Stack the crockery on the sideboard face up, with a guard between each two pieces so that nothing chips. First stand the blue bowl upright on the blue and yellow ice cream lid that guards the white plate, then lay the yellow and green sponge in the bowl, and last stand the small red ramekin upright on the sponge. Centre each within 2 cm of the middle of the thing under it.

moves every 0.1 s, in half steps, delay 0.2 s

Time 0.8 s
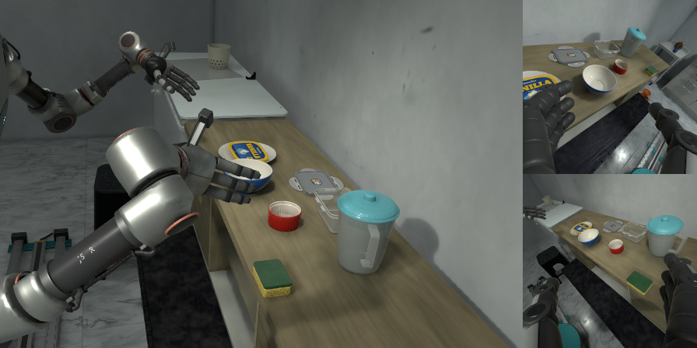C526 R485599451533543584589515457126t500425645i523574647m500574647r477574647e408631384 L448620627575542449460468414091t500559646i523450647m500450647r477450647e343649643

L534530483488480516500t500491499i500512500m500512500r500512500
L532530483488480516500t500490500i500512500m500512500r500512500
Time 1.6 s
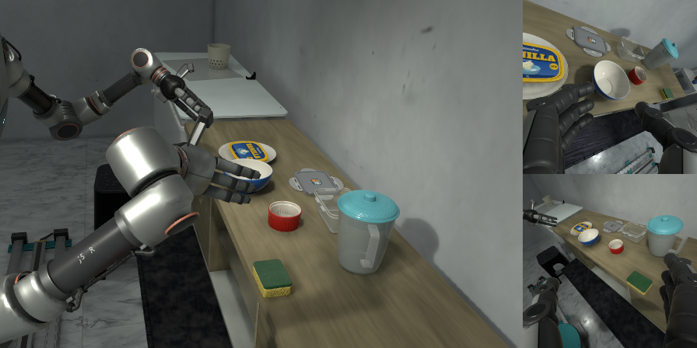C526 R485599451533543584589515457126t500425645i523574647m500574647r477574647e408631384 L463633620578552466497448415048t500539645i523473647m500473647r477473647e351653636

L534528485490480514500t500490497i500506498m500506498r500506498
L534528485490480516500t500497500i500501500m500501500r500501500
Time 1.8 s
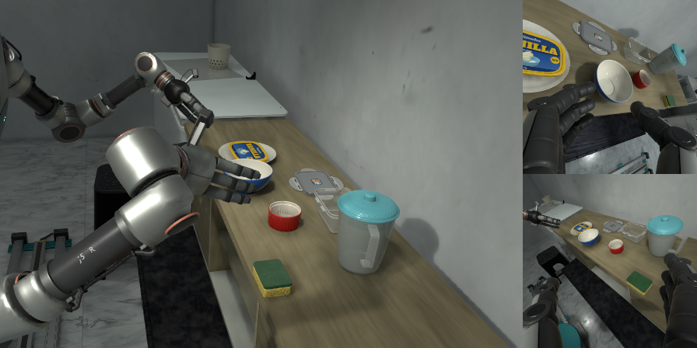C526 R485599451533543584589515457126t500425645i523574647m500574647r477574647e408631384 L466636618578555469507444418042t500533645i523474647m500474647r477474647e354654634

L534530485488480516500t500493498i500503499m500503499r500503499
L534530483488478514500t500484496i500506498m500506498r500506498
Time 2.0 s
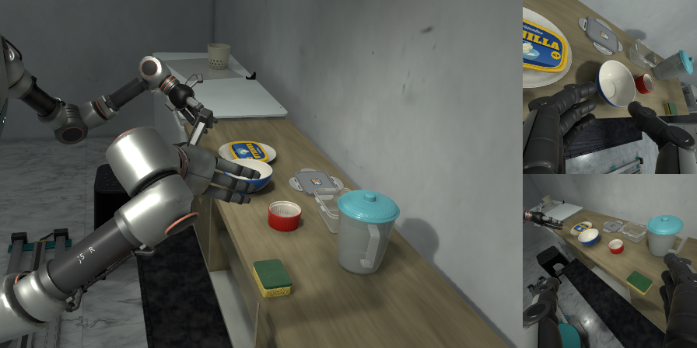C526 R485599451533543584589515457126t500425645i523574647m500574647r477574647e408631384 L470640616576559473517441421035t500530644i523476646m500476646r477476646e357654632

L532530483490478514500t500498500i500499500m500499500r500499500
L532528483490480514500i500496501m500496501r500496501
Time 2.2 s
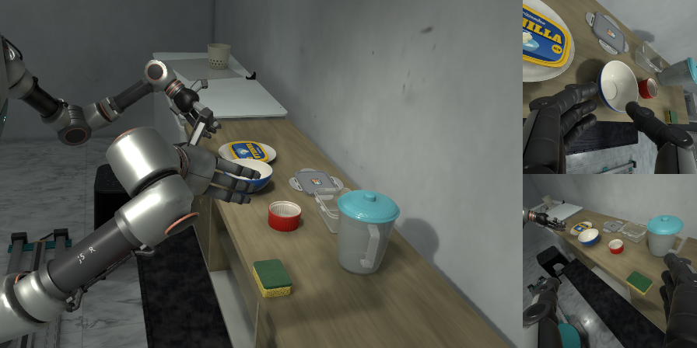C526 R485599451533543584589515457126t500425645i523574647m500574647r477574647e408631384 L474643615575562476527439425030t500525643i523478646m500478646r477478646e361654629

L534530485488480516500t500506502
L532526487490480514500
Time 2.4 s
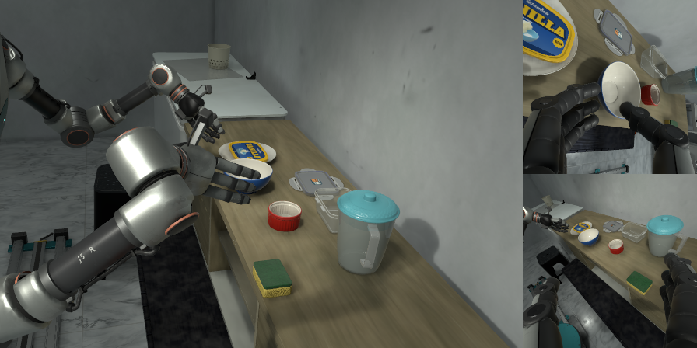C526 R485599451533543584589515457126t500425645i523574647m500574647r477574647e408631384 L477647613573565479535438430029t500524643i523477646m500477646r477477646e364654627

L526522488492484511500e530500473
L519518491493488509500
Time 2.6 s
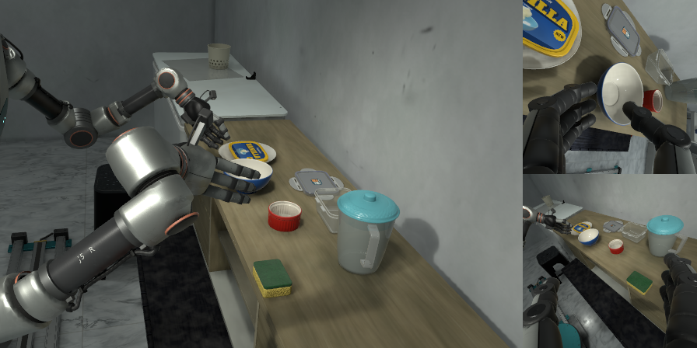C526 R485599451533543584589515457126t500425645i523574647m500574647r477574647e408631384 L482650611571568483546437437034t500527644i523474647m500474647r477474647e368653624

L513512492495490507500
L507506495
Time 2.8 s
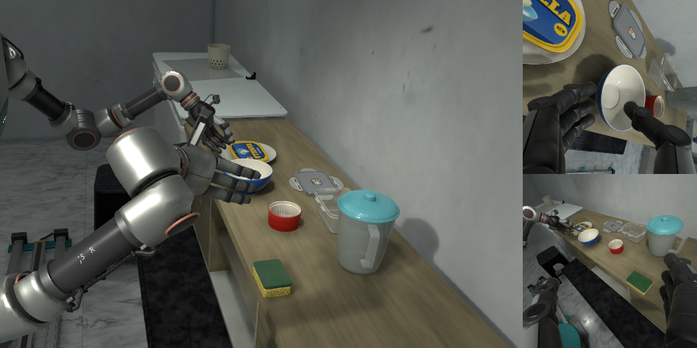C526 R485599451533543584589515457126t500425645i523574647m500574647r477574647e408631384 L483652610569570483549437440035t500527644i523474647m500474647r477474647e371654621

hold
L500500500
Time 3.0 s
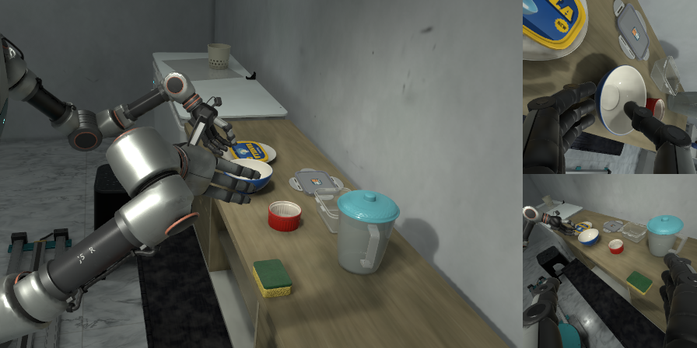C526 R485599451533543584589515457126t500425645i523574647m500574647r477574647e408631384 L484653610569571484552437442035t500527644i523474647m500474647r477474647e372653621

hold
Li500501500m500501500r500501500
L504512499t500499500
L508532497t500490498i500505499m500505499r500505499
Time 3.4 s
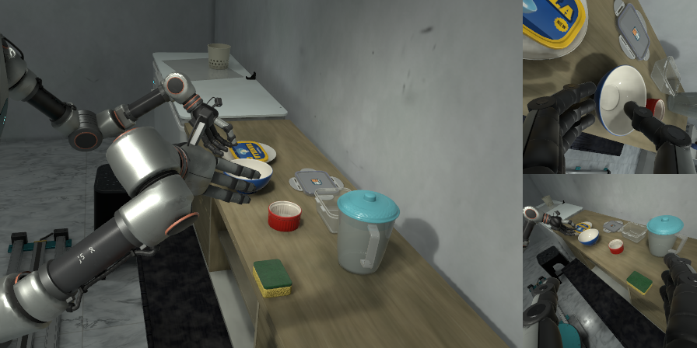C526 R485599451533543584589515457126t500425645i523574647m500574647r477574647e408631384 L484653610569571484551437442035t500527644i523474647m500474647r477474647e372653621

L511546492500498500500t500498500i500502500m500502500r500502500
L512552488t500494498i500504499m500504499r500504499
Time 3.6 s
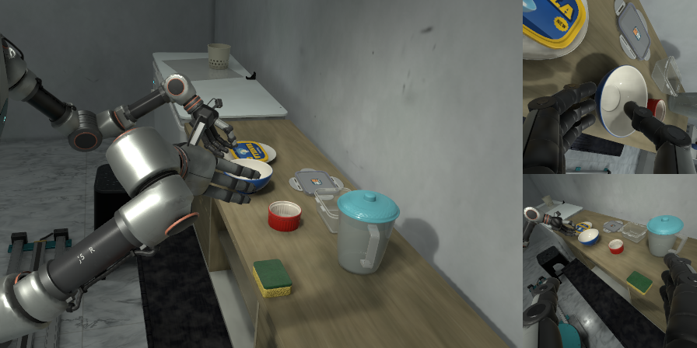C526 R485599451533543584589515457126t500425645i523574647m500574647r477574647e408631384 L485657609569571484552437442029t500523644i523476646m500476646r477476646e371654620

L512548486500500500500t500486495i500509498m500509498r500509498
L510542486t500498501i500504500m500504500r500504500e499512480
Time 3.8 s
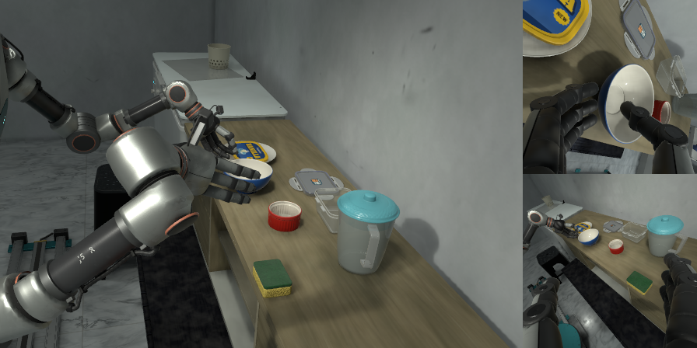C526 R485599451533543584589515457126t500425645i523574647m500574647r477574647e408631384 L487663608569571485552437442026t500521643i523478646m500478646r477478646e370656618

L507528491t500500502i500503501m500503501r500503501
L504512497t500502503i500502501m500502501r500502501
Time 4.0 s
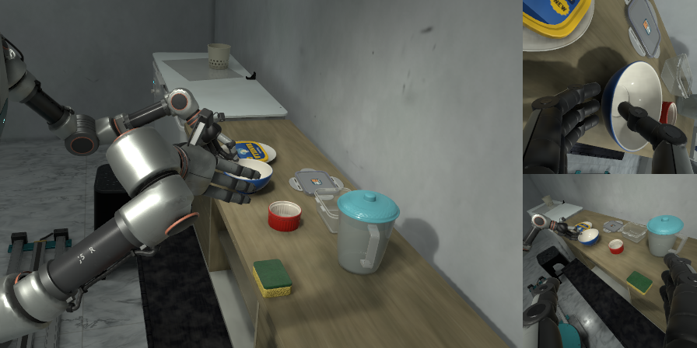C526 R485599451533543584589515457126t500425645i523574647m500574647r477574647e408631384 L487666607569571484552437442015t500515642i523482645m500482645r477482645e370657616

Lt500499502i500503501m500503501r500503501
L500500500t500497501i500504500m500504500r500504500
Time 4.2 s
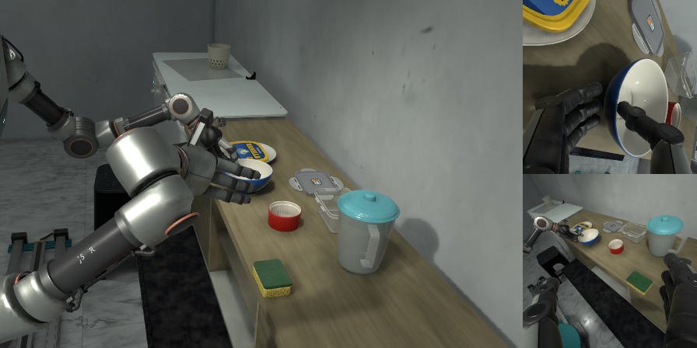C526 R485599451533543584589515457126t500425645i523574647m500574647r477574647e408631384 L488668606569571484552437442018t500518644i523483646m500483646r477483646e370657616

Lt500496500i500504500m500501500r500504500
Lt500495500i500505500m500499500r500505500
Lt500495500i500505500m500499500r500505500
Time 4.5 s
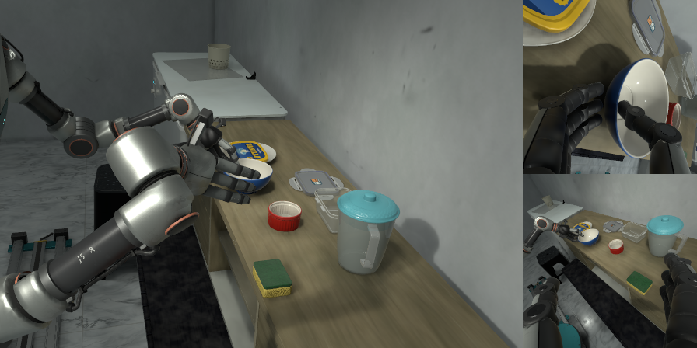C526 R485599451533543584589515457126t500425645i523574647m500574647r477574647e408631384 L488668606569571484552437442015t500517645i523485646m500484647r477485646e370657616

Lt500495500i500505500r500505500
Lt500495500i500505500r500505500
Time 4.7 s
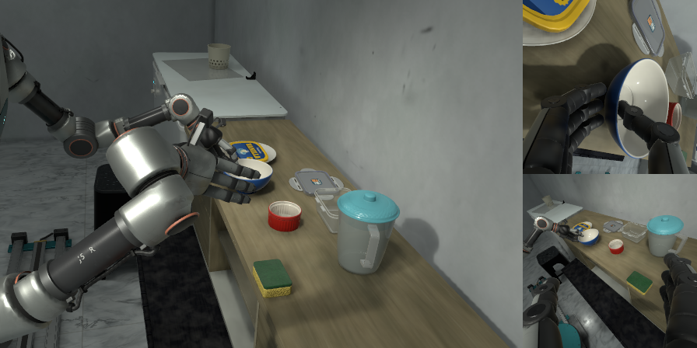C526 R485599451533543584589515457126t500425645i523574647m500574647r477574647e408631384 L488668606569571485552437442013t500514645i523488647m500483647r477488647e370657616

Lt500495500i500505500r500500499
Lt500500499i500505500
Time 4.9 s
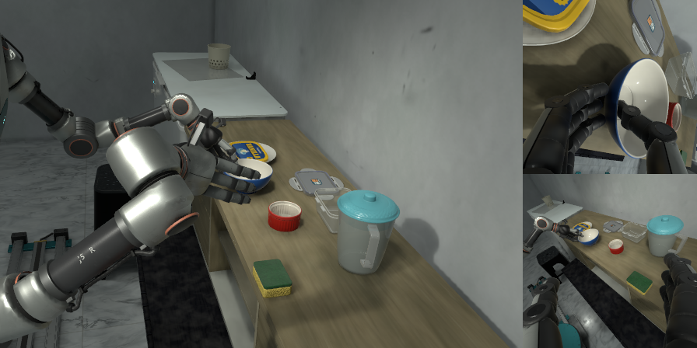C526 R485599451533543584589515457126t500425645i523574647m500574647r477574647e408631384 L488668606569571485552437442011t500512645i523490647m500483647r477489647e370657616

Lt500486493i500507497m500509497r500509496
Lt500473483i500514492m500516494r500517493
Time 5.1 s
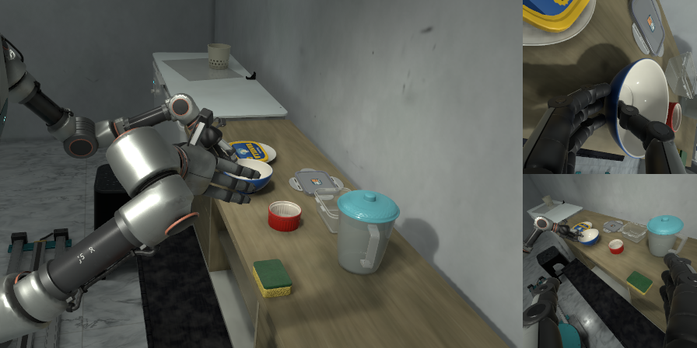C526 R485599451533543584589515457126t500425645i523574647m500574647r477574647e408631384 L488668606569571485552437442009t500510645i523493647m500484647r477490646e370657616

Lt500469480i500516491m500518493r500518493
Lt500469479i500517491r500517493
L500484500t500467476i500519489m500518492r500518491
